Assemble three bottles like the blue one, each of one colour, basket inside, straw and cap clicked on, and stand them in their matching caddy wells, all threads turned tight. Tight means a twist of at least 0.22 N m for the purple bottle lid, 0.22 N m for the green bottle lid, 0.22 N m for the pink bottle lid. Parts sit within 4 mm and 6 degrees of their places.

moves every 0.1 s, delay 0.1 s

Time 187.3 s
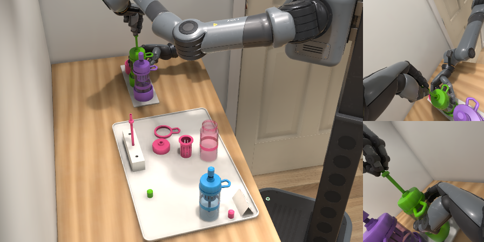C539 R459772664442525422420500560050t517511623i526577625m506579625r486543556e593741690 L458734660502600508475509404000t517460623i524446625m506445625r487458560e506687567

Ri500486497m499484496 L501527500
Ri500486498m499484496 L500527501500500501500e502508502
Ri500486498m499484496 L501521501
Ri500486498m499484496 L500513500
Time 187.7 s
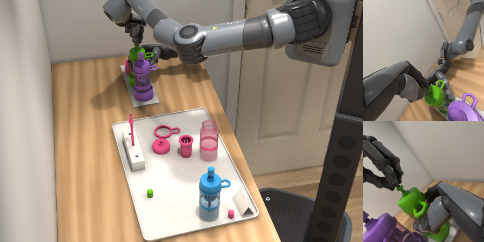C539 R459772664442525422420500560050t517511623i526577625m506579625r486543556e593742690 L458745660502600508474508404000t517460623i524446625m506445625r487458560e507691568

Ri500486498m499484496 L500510500
Ri500486498m499484496 L500509500
Ri500486498m499484496 L501512499
Ri500486498m499484496 L500514499
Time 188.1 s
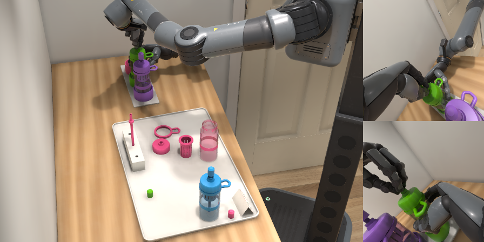C539 R460772664442526422420500560050t516511623i526578625m506579625r486543556e593742690 L458748661501600509475509404000t517460623i524446624m506446624r487458560e507693569

Ri500485497m499484496 L500517499
Rt503529495i500485497m499483495 L500520499
Ri500485497m499483495
Ri500485497m499483495
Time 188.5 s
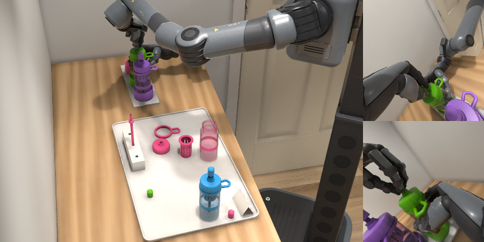C539 R460772664442526422420500560050t516512623i526578625m506580625r486543556e593741690 L458748661501599510475510404000t517461623i524447624m506447623r487458560e507694569

Ri500484497m499483495
Ri500484497m499483495
Ri500484497m499483495
Ri500484497m499483495 L499517498
Ri500484497m499483495 L499514498
Ri500484497m499483495 L500511499
Ri500485497m499483495 L500508499r500501501
Ri500485498m499483496 L500505499
Ri500485498m499483496 L500502499
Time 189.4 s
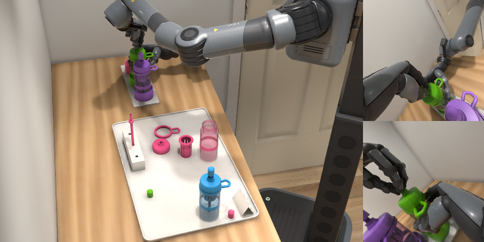C539 R460772664443526422420500559050t516512623i526578625m506579625r486543556e593742690 L458748661501600509475509404000t517461623i524447624m506447624r487458560e507693569

Ri500485498m499484496 L500500499i500501500m500501500
Ri500485498m499484496 L500497500
Ri500486497m499484495
Ri500486497m499484495
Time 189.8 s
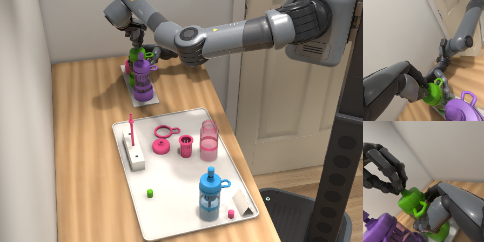C539 R459772664443525422420500559050t517511624i526577625m506579625r486543556e593742690 L458747661501600508475508404000t517460623i524446625m506446624r487459561e507693569

Ri500486497m499484495
Ri500486498m499484496
Ri500486498m499484496
Ri500486498m499484496
Ri500486498m499484496 Lt500497499i500500499m500501499r500500501
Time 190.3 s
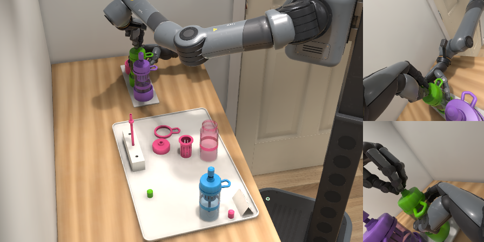C539 R459771664442525422420500560050t517511624i526577625m506579625r486543556e593742690 L458747661502600508475508404000t517460623i524446625m506446625r487459561e507693569

Ri500486498m499484496 Lt500503500i500495500m500496500r500500503
Ri500486498m499484496 Lt500510500i501490500m500490500r500501505
Ri500486498m499484496 Lt500512500i501489500m500489500r500501505
Ri500486498m499484496 Lm500491500
Ri500486498m499484496 Lm500496500
